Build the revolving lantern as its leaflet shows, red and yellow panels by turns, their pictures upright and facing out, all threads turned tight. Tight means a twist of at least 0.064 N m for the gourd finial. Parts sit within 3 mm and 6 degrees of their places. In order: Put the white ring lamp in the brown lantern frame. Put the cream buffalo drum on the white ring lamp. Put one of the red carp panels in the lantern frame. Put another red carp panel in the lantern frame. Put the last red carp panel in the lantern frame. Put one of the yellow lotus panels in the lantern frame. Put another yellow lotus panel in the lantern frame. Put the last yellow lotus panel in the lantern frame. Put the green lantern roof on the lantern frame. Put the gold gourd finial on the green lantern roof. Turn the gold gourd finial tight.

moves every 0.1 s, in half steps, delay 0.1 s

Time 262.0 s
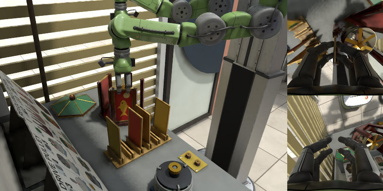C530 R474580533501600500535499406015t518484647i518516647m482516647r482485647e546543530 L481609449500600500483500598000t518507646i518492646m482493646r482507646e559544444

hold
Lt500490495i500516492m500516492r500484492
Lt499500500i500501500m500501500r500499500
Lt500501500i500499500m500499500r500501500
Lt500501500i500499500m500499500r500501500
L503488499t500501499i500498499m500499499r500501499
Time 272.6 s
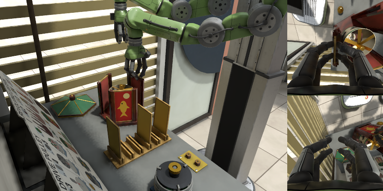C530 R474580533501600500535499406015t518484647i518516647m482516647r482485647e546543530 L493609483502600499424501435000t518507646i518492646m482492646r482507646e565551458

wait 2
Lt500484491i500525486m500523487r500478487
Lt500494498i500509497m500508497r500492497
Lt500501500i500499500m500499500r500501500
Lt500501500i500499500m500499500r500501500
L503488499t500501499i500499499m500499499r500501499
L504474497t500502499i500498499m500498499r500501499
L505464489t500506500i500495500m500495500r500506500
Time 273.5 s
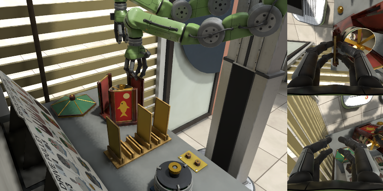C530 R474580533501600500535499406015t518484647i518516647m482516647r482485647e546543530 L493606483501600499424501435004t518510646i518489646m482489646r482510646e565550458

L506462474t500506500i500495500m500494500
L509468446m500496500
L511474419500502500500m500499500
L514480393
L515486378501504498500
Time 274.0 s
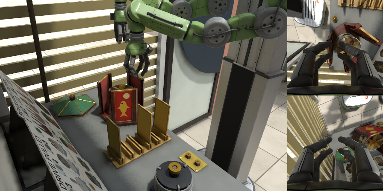C530 R474580533501600500535499406015t518484647i518516647m482516647r482485647e546543530 L496598463501600500423501436015t518516646i518484646m482485646r482515646e569549451

L517490370
L518494368500502500500
L517498370498504499500
L517500375498504499500
L515504392
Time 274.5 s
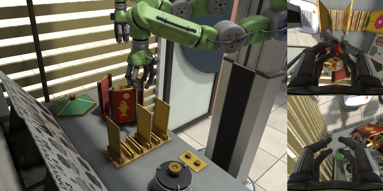C530 R474580533501600500535499406015t518484647i518516647m482516647r482485647e546543530 L500597432501600501421501439015t518516646i518484646m482485646r482515646e575550438

L512508412500502500500
L508512437
L507512459
L505510480
L504508493
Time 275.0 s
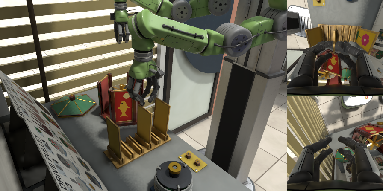C530 R474580533501600500535499406015t518484647i518516647m482516647r482485647e546543530 L501600417501600501421502439015t518516646i518484646m482485646r482515646e575550432

L504504497
hold
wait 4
L502500501
hold
hold
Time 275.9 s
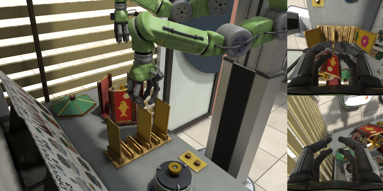C530 R474580533501600500535499406015t518484647i518516647m482516647r482485647e546543530 L501601417501600501421501439015t518516646i518484646m482485646r482515646e575551432

hold
L504506502
L507514504497500501500
L508526506496502503500
L510532507496502505500
L507532504
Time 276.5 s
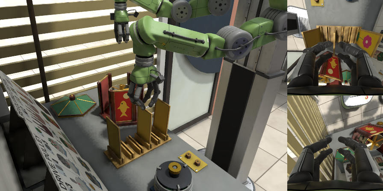C530 R474580533501600500535499406015t518484647i518516647m482516647r482485647e546543530 L502606418500600499420499440015t518516646i518484646m482485646r482515646e578554434

L504524500
L503516499
L503510499
hold
L502500501
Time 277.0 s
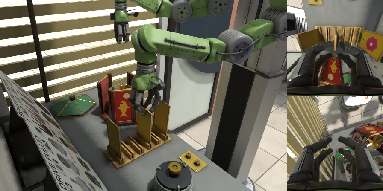C530 R474580533501600500535499406015t518484647i518516647m482516647r482485647e546543530 L503611418499600498420498440015t518516646i518484646m482485646r482515646e579556434

hold
hold
Lt500498500i500502500m500501500r500498500
Lt500496500i500504500m500503500r500495500
Li500504500
Lt500496500i500504500m500503500r500495500
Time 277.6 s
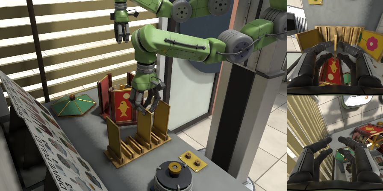C530 R474580533501600500535499406015t518484647i518516647m482516647r482485647e546543530 L503611418499600498420498440009t518512646i518487646m482487646r482512647e579556434

Lt500496500i500505500m500504500r500495500
L503498499t500496500r500495500
L503488499t500496501i500505500m500504501r500498500
L503476499t500501500i500501499m500499500
L504462500t500493496i500513494m500511495r500487494
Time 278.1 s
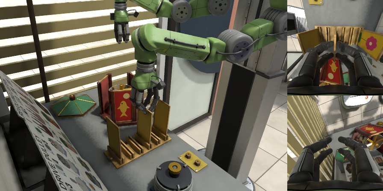C530 R474580533501600500535499406015t518484647i518516647m482516647r482485647e546543530 L503608418499600498420498440003t518509647i518490647m482490647r482509647e579555434

L504448502500502500500t500484491i500524486m500523487r500475486
L504430502500512500500t500479488i500531481m500530482r500468480
L503414504500524500500r500470481
L501396512501536498500
L500388522501544498500
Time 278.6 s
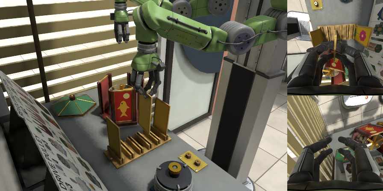C530 R474580533501600500535499406015t518484647i518516647m482516647r482485647e546543530 L503588419498600498411498454000t518507645i518492646m482491645r482506646e577546434

L498388541501550498500
L497398561501552498500
L494420584501552498500
L491442600501552498500
L491464609501550498500
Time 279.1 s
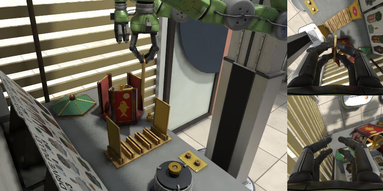C530 R474580533501600500535500406015t518484647i518516647m482516647r482485647e546543530 L500563441499600499400499504000t518507645i518492646m482491645r482506646e574527440

L489480608501546498500
L493492592503536499500
L496500572502526501500
L499508548502518501500
L501510530502512501500
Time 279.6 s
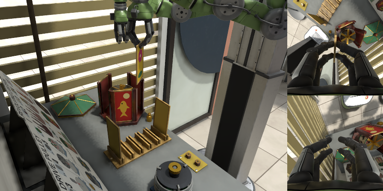C530 R474580533501600500535499406015t518484647i518516647m482516647r482485647e546543530 L497563461500600500405500531000t518507645i518492646m482491645r482506646e570525448

L502510514
L502508505502502501500
hold
hold
hold
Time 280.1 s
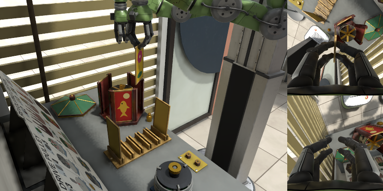C530 R474580533501600500535499406015t518484647i518516647m482516647r482485647e546543530 L497565463500600501405499533000t518507645i518492646m482491645r482506646e570526449

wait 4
L504498497
hold
Li500529483
hold
hold
L503506499497500501500
L503514499497498501500
L504518500
L504520500500498500500
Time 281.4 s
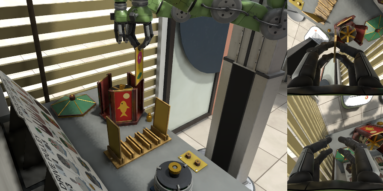C530 R474580533501600500535499406015t518484647i518516647m482516647r482485647e546543530 L497567462499600500405499532000t518507645i518492646m482491645r482506646e570528449

L503520499
L503520499
L503534499
L503548499
L504566497
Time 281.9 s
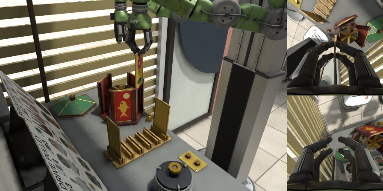C530 R474580533501600500535499406015t518484647i518516647m482516647r482485647e546543530 L497575462500600499405500531000t518507645i518492646m482491645r482506646e571534449

L504580497
L504588497
L504588497
L503582499
L503572499
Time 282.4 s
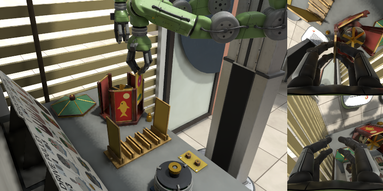C530 R474580533501600500535499406015t518484647i518516647m482516647r482485647e546543530 L497597462500600499405500531000t518507645i518492646m482491645r482506646e572547449

L504554497
L504534497
L504520500
L503512499
L504506497
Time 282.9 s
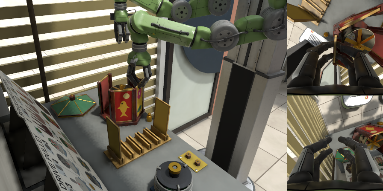C530 R474580533501600500535499406015t518484647i518516647m482516647r482485647e546543530 L497608462500600499405500531000t518507645i518492646m482491645r482506646e573551449

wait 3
Lt500489495i500515493m500516492r500484492
Lt500501500i500501500m500501500r500499500
Li500499500m500499500r500501500
L503498499t500501500i500499500m500499500r500501500
L503488499t500501499i500498499m500498499r500501499
L503474499t500502499i500498499m500498499r500502499
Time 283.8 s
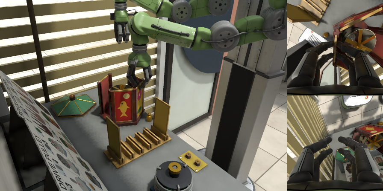C530 R474580533501600500535499406015t518484647i518516647m482516647r482485647e546543530 L497608462500600499405500531004t518510646i518490646m482489646r482509647e574551449

L500458491500494500500t500505500i500495500m500495500r500507499
L495448478500488500500m500496501r500506500
L485454448500476500500t500503501m500498501
L476468417500466500500r500502501
L467484395501456498500
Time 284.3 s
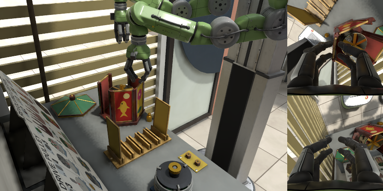C530 R474580534501600500535499406015t518484647i518516647m482516647r482485647e546543530 L494597452499600500401499515014t518515646i518485646m482485646r482515646e570547445

L462496383499448497500
L460504378498444499500
L462508377500444500500
L463510380500446500500m500499500
L463508384499448502500
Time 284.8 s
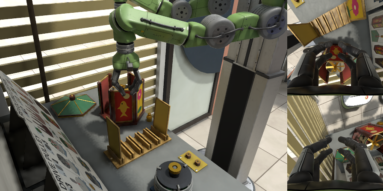C530 R473580533501600500535499406015t518484647i518516647m482516647r482485647e546543530 L484598422502600501405502470014t518515646i518485646m482485646r482516647e558543432

L470508398499458502500
L476506417499468502500
L483504443499478502500
L489502463499486502500
L495502478499492502500
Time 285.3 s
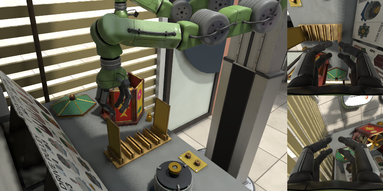C530 R474580533501600500535500406015t518484647i518516647m482516647r482485647e546543530 L477600400502600501419503441014t518515646i518485646m482484646r482516647e550537421

L497498487
L501498494
hold
hold
hold
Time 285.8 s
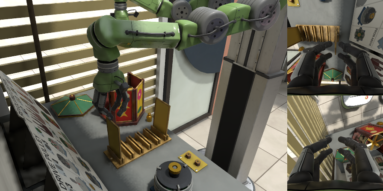C530 R474580533501600500535499406015t518484647i518516647m482516647r482485647e546543530 L476600397501600501420502440014t518515646i518485646m482484646r482516647e549536420

hold
hold
L504498502
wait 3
L503506499
L503516499
L503528499501498498500
L503536499
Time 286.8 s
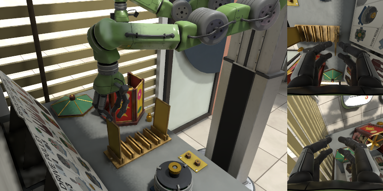C530 R474580533501600500535499406015t518484647i518516647m482516647r482485647e546543530 L476604398502600501421502439014t518515646i518485646m482484646r482516647e549537420

L503532499
L504524502
L504514502
L504510500
hold
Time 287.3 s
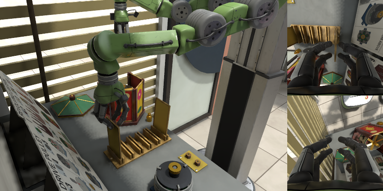C530 R474580533501600500535499406015t518484647i518516647m482516647r482485647e546543530 L476611398502600501421503439014t518515646i518485646m482484646r482516647e548538420

hold
hold
L503498499500502500500t500496500i500504500m500504500r500495500
hold
L504498502500500500500t500495500i500504500m500504500r500495500
L504498502500498500500t500496500i500504500m500504500r500494500
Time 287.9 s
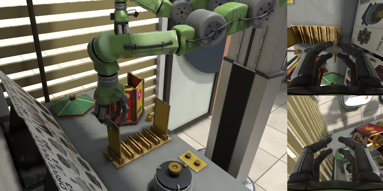C530 R474580533501600500535499406015t518484647i518516647m482516647r482485647e546543530 L476611397502600501420503440007t518512646i518488646m482487646r482512647e548538420

Lt500496500i500504500m500504500r500495500
L503496499t500495500i500504500m500504500r500494500
L503488499t500497498i500505498m500505498r500494497
L504476500t500489494i500517491m500517491r500482490
L503458499t500482489i500528483m500528484r500472483
